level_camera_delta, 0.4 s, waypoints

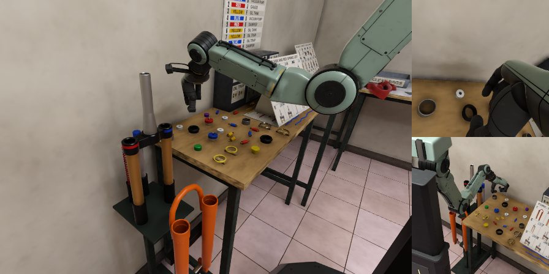R -52 302 778, 0 100 3, -23 -3 97, 26, tips 22 25 129, 22 88 131, 8 52 90, -13 48 80. Base. Camera 622, 2 48 88, 100 -3 0

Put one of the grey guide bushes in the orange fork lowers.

R429570477500500501501t499500501i500500500m500500500r500500500 B500500500
